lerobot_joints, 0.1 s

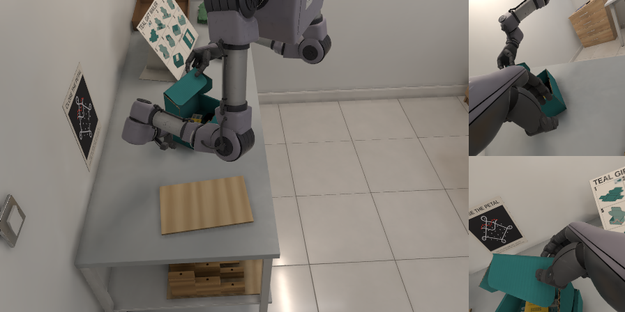R joints -21 -3 116 49 -54 6, 369 -86 211, 4 82 -57, 100 -5 0, 20, tips 17 29 124, 22 64 125, 5 65 125, -11 41 65, -27 38 58. L joints -15 19 106 71 -90 -89, 270 201 139, -3 -28 -96, 8 96 -28, 32, tips 15 -23 124, 23 -70 125, 5 -70 125, -11 -40 66, -27 -38 59. Torso joints 774. Base. Camera -367 1013 1110, 32 -62 -72, -90 -44 -2
{"right_j1.pos": -21.3, "right_j2.pos": -3.2, "right_j3.pos": 115.8, "right_j4.pos": 48.8, "right_j5.pos": -54.4, "right_j6.pos": 5.8, "right_grip.pos": 21, "right_thumb_x.pos": 17.1, "right_thumb_y.pos": 29.1, "right_thumb_z.pos": 124.2, "right_index_x.pos": 22.0, "right_index_y.pos": 64.3, "right_index_z.pos": 125.3, "right_middle_x.pos": 5.0, "right_middle_y.pos": 64.7, "right_middle_z.pos": 125.3, "right_ring_x.pos": -11.4, "right_ring_y.pos": 40.6, "right_ring_z.pos": 65.0, "right_little_x.pos": -27.1, "right_little_y.pos": 37.9, "right_little_z.pos": 58.1, "left_j1.pos": -14.8, "left_j2.pos": 18.9, "left_j3.pos": 106.0, "left_j4.pos": 71.4, "left_j5.pos": -90.1, "left_j6.pos": -89.5, "left_grip.pos": 33, "left_thumb_x.pos": 14.7, "left_thumb_y.pos": -23.3, "left_thumb_z.pos": 124.3, "left_index_x.pos": 22.5, "left_index_y.pos": -69.6, "left_index_z.pos": 125.2, "left_middle_x.pos": 5.0, "left_middle_y.pos": -70.1, "left_middle_z.pos": 124.9, "left_ring_x.pos": -11.3, "left_ring_y.pos": -40.0, "left_ring_z.pos": 66.2, "left_little_x.pos": -27.1, "left_little_y.pos": -37.6, "left_little_z.pos": 59.1, "t1.pos": 774.4, "forward.pos": 0.0, "left.pos": 0.0, "turn_left.pos": 0.0}

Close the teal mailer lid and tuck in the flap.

{"right_j1.pos": -24.4, "right_j2.pos": -2.9, "right_j3.pos": 115.8, "right_j4.pos": 53.8, "right_j5.pos": -49.4, "right_j6.pos": -2.7, "right_grip.pos": 20, "right_thumb_x.pos": 15.4, "right_thumb_y.pos": 30.9, "right_thumb_z.pos": 123.5, "right_index_x.pos": 22.0, "right_index_y.pos": 63.3, "right_index_z.pos": 124.8, "right_middle_x.pos": 5.0, "right_middle_y.pos": 64.0, "right_middle_z.pos": 125.2, "right_ring_x.pos": -11.4, "right_ring_y.pos": 40.6, "right_ring_z.pos": 64.6, "right_little_x.pos": -27.1, "right_little_y.pos": 37.8, "right_little_z.pos": 58.2, "left_j1.pos": -14.9, "left_j2.pos": 19.0, "left_j3.pos": 106.1, "left_j4.pos": 71.4, "left_j5.pos": -90.1, "left_j6.pos": -89.5, "left_grip.pos": 33, "left_thumb_x.pos": 14.7, "left_thumb_y.pos": -22.9, "left_thumb_z.pos": 124.5, "left_index_x.pos": 22.4, "left_index_y.pos": -70.0, "left_index_z.pos": 125.2, "left_middle_x.pos": 5.0, "left_middle_y.pos": -70.1, "left_middle_z.pos": 124.8, "left_ring_x.pos": -11.3, "left_ring_y.pos": -39.8, "left_ring_z.pos": 67.0, "left_little_x.pos": -27.3, "left_little_y.pos": -37.6, "left_little_z.pos": 59.2, "t1.pos": 774.2, "forward.pos": -0.1, "left.pos": -0.1, "turn_left.pos": 0.0}
